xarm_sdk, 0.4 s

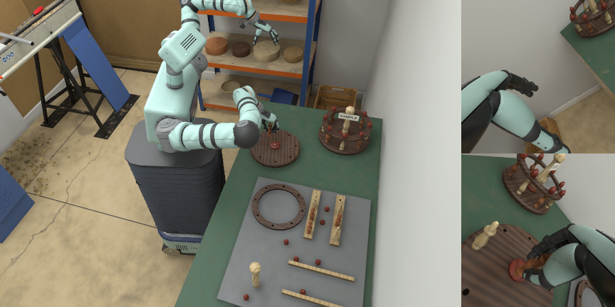R 433 -35 983, 1 0 -100, 99 -16 1, 12, tips 13 28 105, 20 51 106, 5 52 105. L 401 370 1147, 0 0 -100, -100 0 0, 81, tips 13 10 103, 18 -89 104, 3 -90 105. Base. Camera 452 -1070 2014, -12 65 -75, 99 10 -8
right.set_servo_cartesian([432.9, -35.4, 982.7, 179.4, -0.1, 80.7])
right.set_gripper_position(121)
right.move_thumb(12.6, 27.5, 104.5)
right.move_index(20.1, 51.3, 105.7)
right.move_middle(5.1, 52.0, 105.0)
left.set_servo_cartesian([400.9, 369.9, 1146.9, -180.0, 0.0, -90.2])
left.set_gripper_position(850)
left.move_thumb(12.7, 10.3, 103.3)
left.move_index(17.8, -89.1, 104.2)
left.move_middle(3.4, -89.6, 105.2)
base.move(0.0, 0.0, 0.0)

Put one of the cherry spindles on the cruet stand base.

right.set_servo_cartesian([391.6, 7.7, 956.7, 179.5, -0.1, 82.2])
right.set_gripper_position(0)
right.move_thumb(13.6, 31.2, 103.6)
right.move_index(19.0, 46.8, 104.2)
right.move_middle(5.1, 50.5, 104.5)
left.set_servo_cartesian([400.8, 370.4, 1146.8, -180.0, -0.1, -90.2])
